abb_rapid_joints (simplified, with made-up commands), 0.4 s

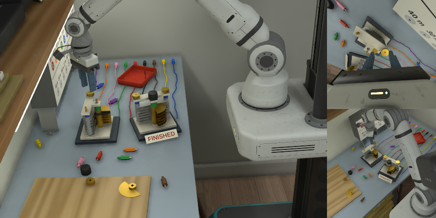R joints 12 39 89 0 53 129, 643 -119 170, -1 0 -100, 63 -77 0, 42. Torso joints 490. Base. Camera 374 1312 924, 1 -85 -52, -100 3 -6
MoveAbsJ [11.6,38.7,88.9,0.0,52.7,129.2], v10, fine, tool0;
g_MoveTo 41.5;
Set_torso [490.2];
Set_base [0.0,0.0,0.0];

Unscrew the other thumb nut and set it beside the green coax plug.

MoveAbsJ [12.7,39.7,88.2,-0.5,52.3,136.6], v50, fine, tool0;
